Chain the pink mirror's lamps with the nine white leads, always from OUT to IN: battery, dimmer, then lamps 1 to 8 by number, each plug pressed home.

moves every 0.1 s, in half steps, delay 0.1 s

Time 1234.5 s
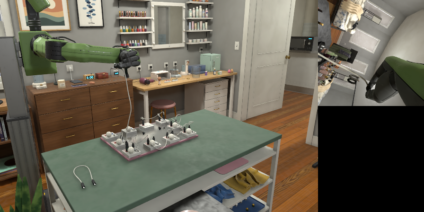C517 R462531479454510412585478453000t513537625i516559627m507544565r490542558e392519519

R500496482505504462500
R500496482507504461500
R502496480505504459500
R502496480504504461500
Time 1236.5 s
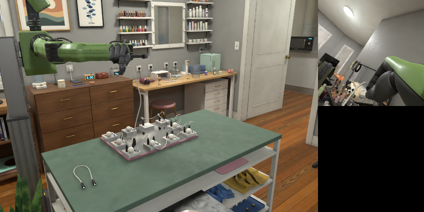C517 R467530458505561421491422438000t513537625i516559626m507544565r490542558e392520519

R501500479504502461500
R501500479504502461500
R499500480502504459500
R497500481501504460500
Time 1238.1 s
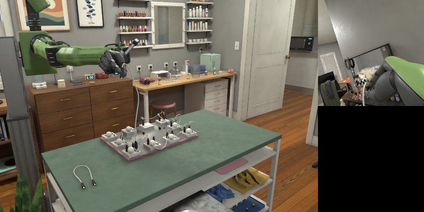C517 R468530445546542422433459438000t513537625i516559626m507544565r490542558e393524519

hold
hold
hold
hold
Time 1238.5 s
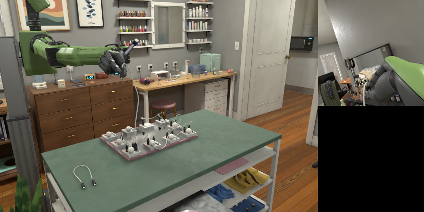C517 R468530445546542422433459438000t513537625i516559626m507544565r490542558e392524519

hold
B500500505
B500500515
B500500529
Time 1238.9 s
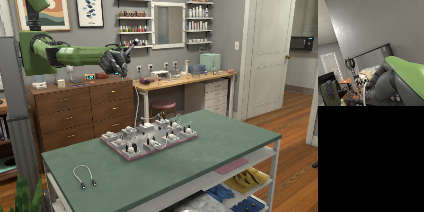C517 R469530446547542423433459437000t513537625i516559626m507544565r490542558e393524520

R502500506 B500500541
B500500552
R502500506 B500500561
B500500569
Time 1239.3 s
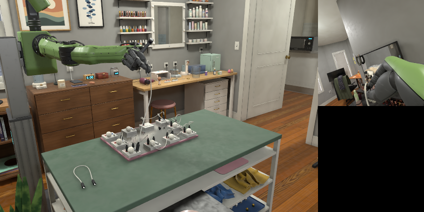C517 R490530467556542429442459430000t513537625i516559626m507544565r490542558e403524529

R500498503 B500500575
R500498503 B500500579
B500500582
R500498503 B500500582
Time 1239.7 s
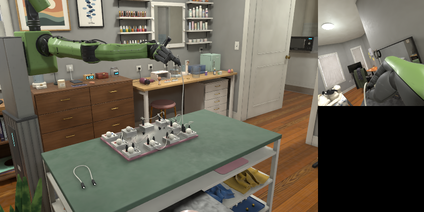C517 R519530509570542443458459419000t513537625i516559626m507544565r490542558e420524550

B500500582
R498498501 B500500578
B500500572
B500500564
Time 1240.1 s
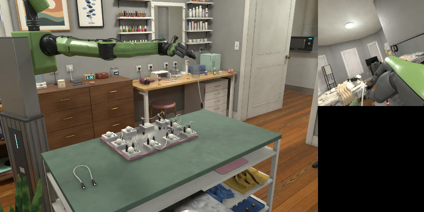C517 R539530559581542460478459411000t513537625i516559626m507544565r490542558e434524576

B500500556
R500500497 B500500546
B500500535
R499500496 B500500523
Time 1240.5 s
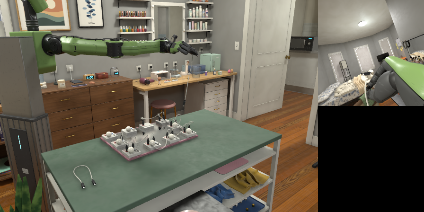C517 R545530594586542473491459409000t513537625i516559626m507544565r490542558e439524597

B500500511
R501498494 B505500502
B514500499
B525500499
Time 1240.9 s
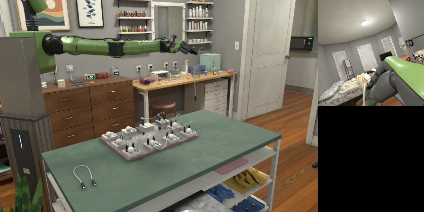C517 R546530601587542475494459409000t513537625i516559626m507544565r490542558e440524603

R502502512500500500500 B535500500
B545500500
B554500500
B561500500
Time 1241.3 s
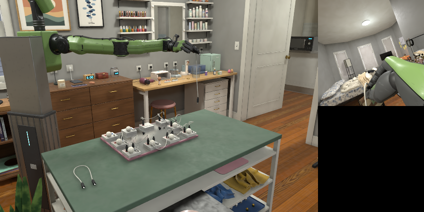C517 R552530616587542475494460409000t513537625i516559626m507544565r490542558e445524615

B566500500
B569500500
Rt503508498i502490497m500500501 B572500500
B572500500
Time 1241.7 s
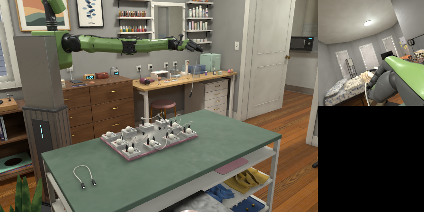C517 R561530642587542475494460409000t513537625i516559626m507544565r490542558e454524640

B570500501
R499498498 B567500501
B561500500
B554500500
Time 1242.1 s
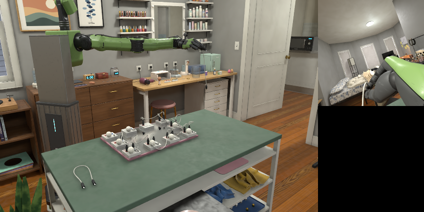C517 R570530669587542475494459409000t514537625i516558626m507544566r490542558e463524668

B546500500
B537500500
B527500500
B516500500
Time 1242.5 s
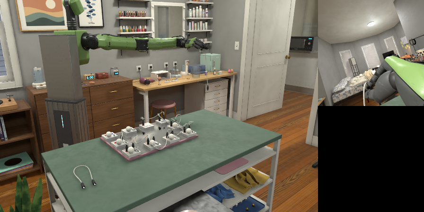C517 R576530686587542475494459409000t514537625i516558626m507544566r490542558e470524686

B506500499
B501500494
B499500486
B499500477
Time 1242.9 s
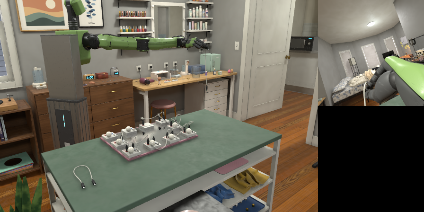C517 R577530686587542474493460409000t514537625i516558626m507544566r490542558e471524690

R500500500 B500500468
R500500497 B500500460
B500500453
B500500446
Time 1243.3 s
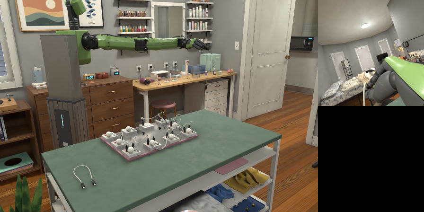C517 R574530664584542466484459410000t514537625i516558626m507544566r490542558e469524679

R497498497 B500500439
R499500498500500500500 B500500433
R499500498 B500500427
B500500423
